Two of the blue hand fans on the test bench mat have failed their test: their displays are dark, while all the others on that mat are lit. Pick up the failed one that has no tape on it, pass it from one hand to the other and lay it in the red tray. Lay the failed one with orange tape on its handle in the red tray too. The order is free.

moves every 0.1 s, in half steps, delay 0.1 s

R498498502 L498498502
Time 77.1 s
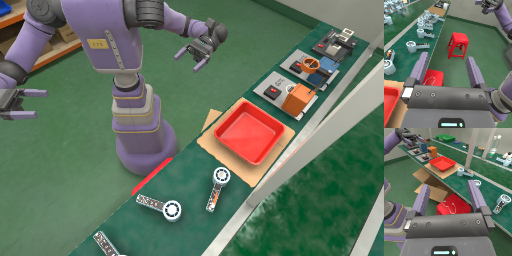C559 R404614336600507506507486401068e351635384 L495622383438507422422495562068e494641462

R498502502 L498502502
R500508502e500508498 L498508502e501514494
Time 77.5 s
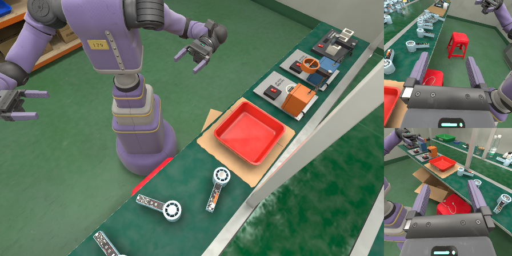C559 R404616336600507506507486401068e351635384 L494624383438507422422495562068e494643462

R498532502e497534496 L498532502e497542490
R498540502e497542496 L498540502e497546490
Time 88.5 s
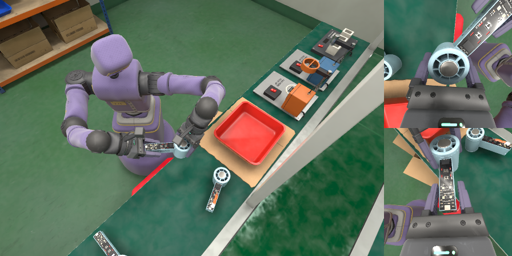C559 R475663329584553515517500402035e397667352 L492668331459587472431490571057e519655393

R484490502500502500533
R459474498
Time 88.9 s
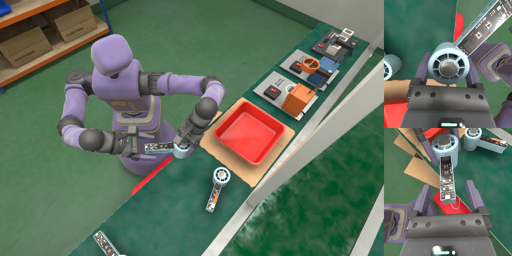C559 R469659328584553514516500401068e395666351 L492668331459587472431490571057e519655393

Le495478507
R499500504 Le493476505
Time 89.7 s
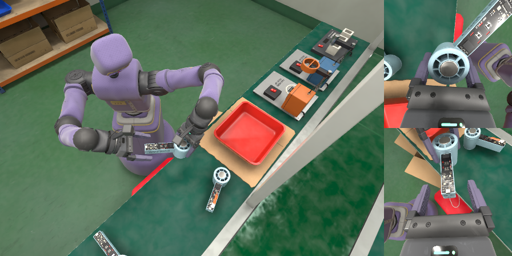C559 R468658328584553514517500401068e393665351 L492668331459587472431490572057e517645398

R430466508 L525498517502478498500
R413462516 L532498524504472497500
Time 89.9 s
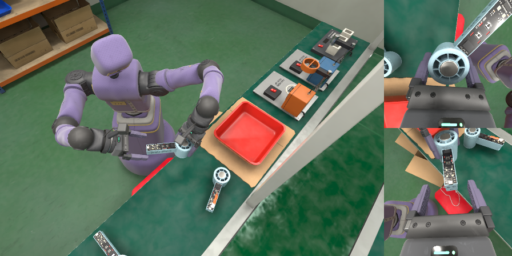C559 R463656328584553514517500401068e391665351 L494668332461587470427490568057e516643400

R413466525e449506499 L538500527504468499500
R425472525 L540502527504466499500
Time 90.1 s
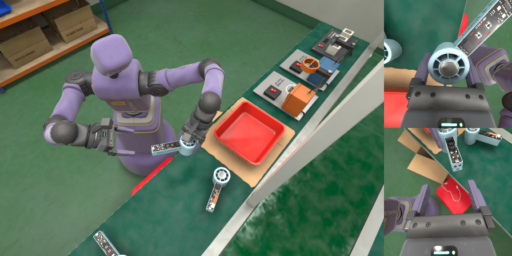C559 R453652330584553513516499401068e384665351 L498668335465588467420490559057e517644403

R441480523 L542500526504464497500
R462488516 L542500528504464497500
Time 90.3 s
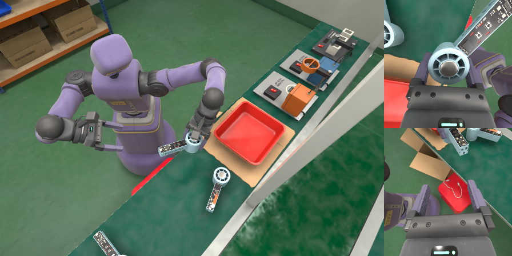C559 R446649332584553513516499401068e379665351 L503669337470588464412489547057e519646407

R485494508 L540500529504466497500
L542500528506466497500
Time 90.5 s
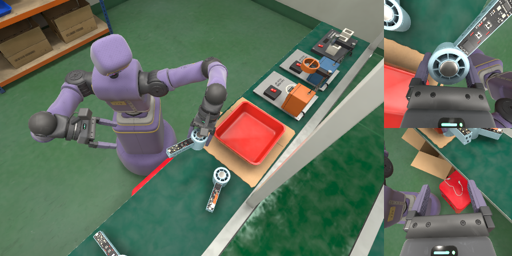C559 R443648333584553514516499401068e376666351 L508669340476589461407490535057e520649410

L542500528506464497500e503506518
L540500529504464497500e503506520
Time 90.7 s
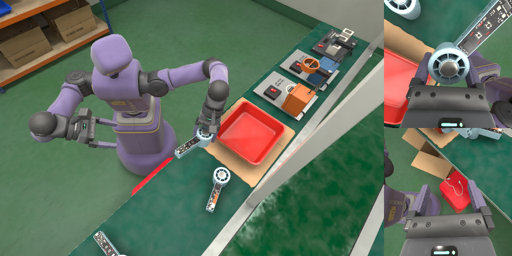C559 R443648333584553514517500401068e376665351 L513669343481590460403490522057e521651412

L541500531504464497500
L543500530504464497500
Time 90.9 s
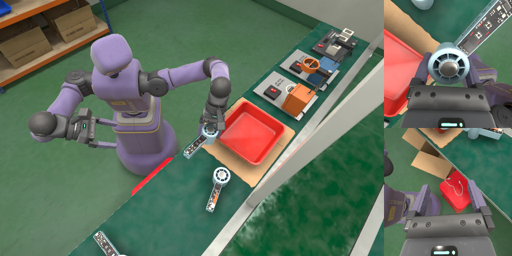C559 R443648333584553514517500401068e376665351 L517669346488590459401490508057e521652415

L543500530504464497500
L543500530504464497500
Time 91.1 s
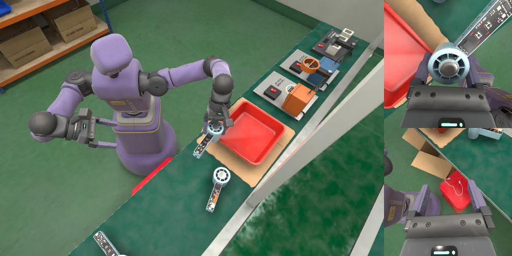C559 R443648333584553514517500401068e376665351 L522669349494591459401490494057e522653417

L543500532506464497500
L543500532506464497500
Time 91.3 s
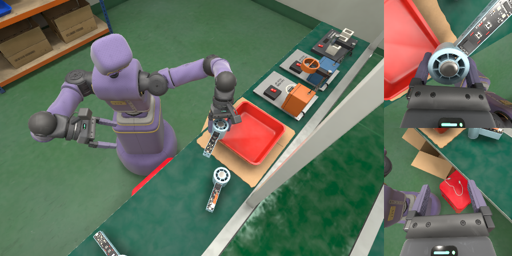C559 R443648333584553514517500401068e376665351 L527670352499592460402491480057e522654419

L543500530504464497500
L543498530504464497500
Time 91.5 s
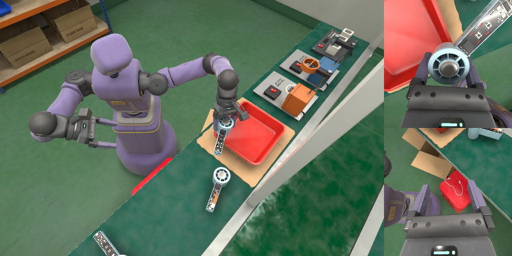C559 R443648333584553514517500401068e376665351 L532670355505592462406492467057e521653421

L541498531504466497500
L541498531504466497500
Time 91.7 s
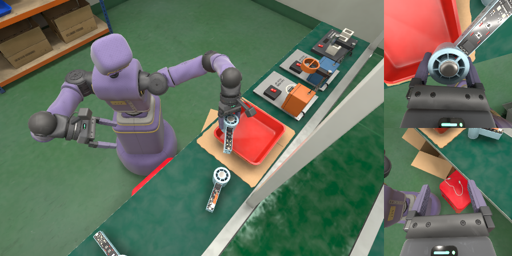C559 R443648333584553514517500401068e376665351 L537670358511593465411493454057e521652423

L541498531504464497500
L541500533504464497500
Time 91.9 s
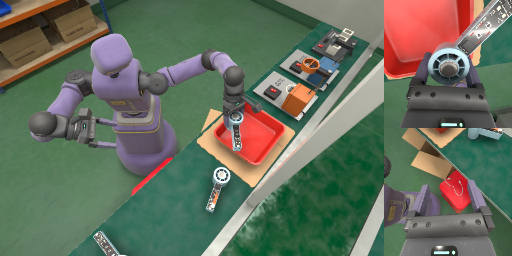C559 R443648333584553514517500401068e376665351 L542670361516593468418494443057e520651425

L541500533504466497500
L541498531504466497500
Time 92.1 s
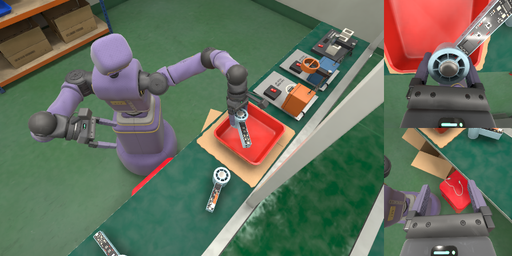C559 R443648333584553514517500401068e376665351 L547670364520594471427495432057e519650426

L541498531504464497500
L539498531504464497500
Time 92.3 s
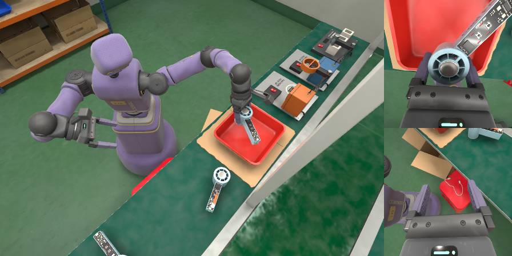C559 R443648333584553514517500401068e376665351 L552670367524594476437497423057e519649426

L536498529504466497500
L532498526504470497500
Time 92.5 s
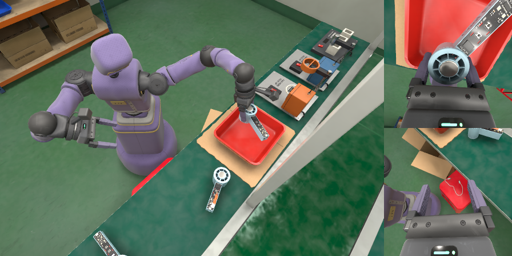C559 R443648333584553514517500401068e376665351 L556671371528594481448498415057e518648426

L525498523504476497500
L514498514502486498500
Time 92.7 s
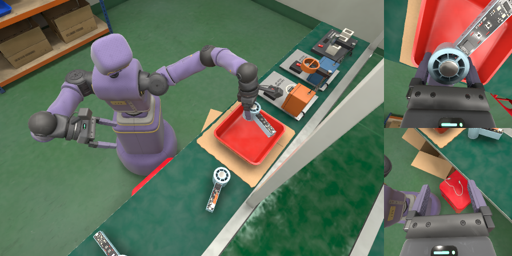C559 R443648333584553514517500401068e376665351 L560671373530594485457500410057e518647425

hold
hold
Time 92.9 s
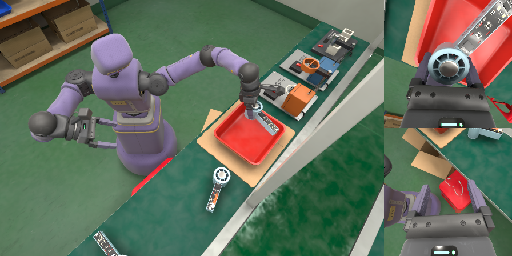C559 R443648333584553514517500401068e376665351 L561671374531594487461500408057e518647425

hold
hold
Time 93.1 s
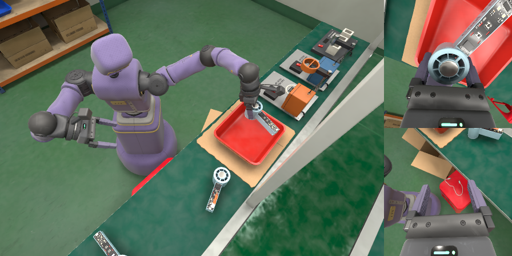C559 R443648333584553514517500401068e376665351 L561671374531594487461500408057e518646425

hold
R498498500
